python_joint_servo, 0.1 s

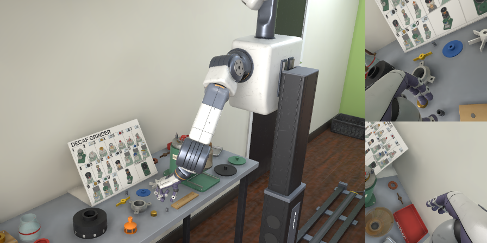R joints 5 53 2 126 62 -79 0, 450 -300 396, 0 0 -100, 87 50 0, 96, tips 15 -12 123, 21 106 124, 4 106 125, -13 107 122, -28 104 102. L joints -15 48 -48 109 -23 -62 100, 287 280 66, 0 0 -100, -90 -44 0, 24, tips 15 -27 124, 24 -66 125, 6 -66 125, -10 -40 66, -21 -39 59. Torso joints 920. Base. Camera -642 1353 961, 58 -73 -36, -77 -63 3
right.servo_j([0.081, 0.919, 0.037, 2.197, 1.078, -1.385, -0.001])
right.gripper.move(0.096)
right.move_thumb(0.015, -0.012, 0.123)
right.move_index(0.021, 0.106, 0.124)
right.move_middle(0.004, 0.106, 0.125)
right.move_ring(-0.013, 0.107, 0.122)
right.move_little(-0.028, 0.104, 0.102)
left.servo_j([-0.265, 0.832, -0.846, 1.898, -0.410, -1.087, 1.739])
left.gripper.move(0.024)
left.move_thumb(0.015, -0.027, 0.124)
left.move_index(0.024, -0.066, 0.125)
left.move_middle(0.006, -0.066, 0.125)
left.move_ring(-0.010, -0.040, 0.066)
left.move_little(-0.021, -0.039, 0.059)
torso.move(0.920)
base.move(0.000, 0.000, 0.000)

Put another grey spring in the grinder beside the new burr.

right.servo_j([0.081, 0.920, 0.037, 2.198, 1.078, -1.385, 0.000])
left.servo_j([-0.261, 0.812, -0.851, 1.863, -0.421, -1.089, 1.773])
left.move_index(0.024, -0.066, 0.126)
